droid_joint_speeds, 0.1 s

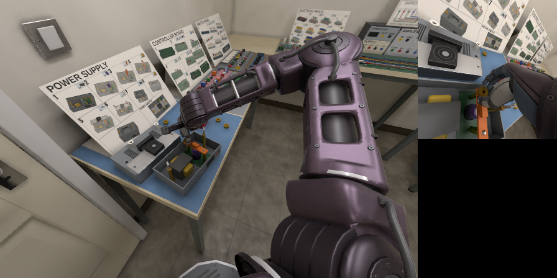R joints 121 48 -130 122 60 -62 91, 493 -175 91, -1 0 -100, 99 -15 -2, 26, tips 12 20 105, 20 59 106, 5 58 105, -9 35 50, -18 34 44. Torso joints 601. Base. Head -31 46. Camera 121 -44 483, 60 -36 -72, -51 -86 0

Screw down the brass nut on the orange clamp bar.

[0.04, 0.33, -0.08, -0.37, 1.12, 1.13, -2.83, 0.68, 0.000, 0.000, 0.000, 0.000, 0.000, 0.000, 0.000, 0.000, 0.000, 0.000, 0.000, 0.000, 0.000, 0.000, 0.000, 0.001, 0.000, 0.000, 0.00, 0.00, 0.00]
